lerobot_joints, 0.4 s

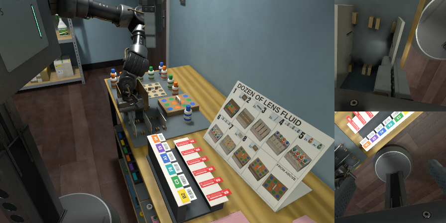R joints 151 -3 -146 91 -28 59 -173, 521 -82 562, 0 0 -100, 0 -100 0, 110. L joints 72 31 -117 114 -62 -29 -73, 363 218 67, 0 0 -100, -89 -45 0, 2. Torso joints 888. Base. Camera 599 -632 730, -7 81 -58, 100 9 1
{"right_j1.pos": 150.6, "right_j2.pos": -3.1, "right_j3.pos": -145.9, "right_j4.pos": 91.4, "right_j5.pos": -27.6, "right_j6.pos": 59.2, "right_j7.pos": -172.6, "right_grip.pos": 100, "left_j1.pos": 71.9, "left_j2.pos": 30.8, "left_j3.pos": -117.3, "left_j4.pos": 114.2, "left_j5.pos": -61.7, "left_j6.pos": -28.8, "left_j7.pos": -73.1, "left_grip.pos": 2, "t1.pos": 888.3, "forward.pos": 0.0, "left.pos": 0.0, "turn_left.pos": 0.0}

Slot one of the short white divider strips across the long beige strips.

{"right_j1.pos": 150.6, "right_j2.pos": -3.1, "right_j3.pos": -145.8, "right_j4.pos": 91.4, "right_j5.pos": -27.7, "right_j6.pos": 59.2, "right_j7.pos": -172.5, "right_grip.pos": 100, "left_j1.pos": 83.2, "left_j2.pos": 35.0, "left_j3.pos": -115.7, "left_j4.pos": 128.6, "left_j5.pos": -69.2, "left_j6.pos": -22.5, "left_j7.pos": -55.4, "left_grip.pos": 0, "t1.pos": 888.7, "forward.pos": 0.0, "left.pos": 0.0, "turn_left.pos": 0.0}
